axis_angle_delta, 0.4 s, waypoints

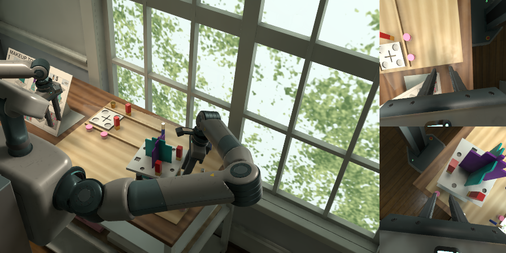R 488 -309 199, -13 24 -96, 86 51 1, 40. L 494 359 138, 0 -10 -99, -100 0 0, 40. Base. Camera -517 -853 1372, 68 36 -64, 50 -86 5

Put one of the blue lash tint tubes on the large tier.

right position: 14.6 -0.8 -6.9; rotation: -0.26 -0.23 0.94 30.9
left position: 0.0 0.1 -0.1; rotation: -0.96 0.22 -0.15 0.1
base: 0.0 0.0 0.0
